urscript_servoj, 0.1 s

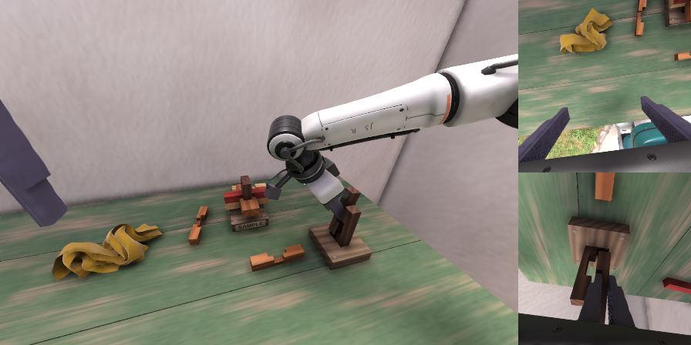R joints 129 30 -125 107 -78 104 -28, 426 -299 103, 0 -62 -79, 100 0 0, 11. L joints 156 43 -116 99 -41 105 -127, 340 220 283, 0 0 -100, 0 -100 0, 128. Torso joints 207. Base. Camera 158 -23 402, 84 -22 -49, -25 -97 0
servoj([2.2545, 0.5242, -2.1787, 1.8641, -1.3623, 1.8179, -0.4881]) # right
rq_move(233) # right
servoj([2.7227, 0.7451, -2.0198, 1.7353, -0.7196, 1.8387, -2.2244]) # left
rq_move(0) # left
set_torso([0.207])
set_base([0.000, 0.000, 0.0000])

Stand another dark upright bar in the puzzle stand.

servoj([2.2507, 0.5287, -2.1807, 1.8834, -1.3645, 1.8125, -0.4713]) # right
rq_move(255) # right
set_base([0.000, 0.000, 0.0001])
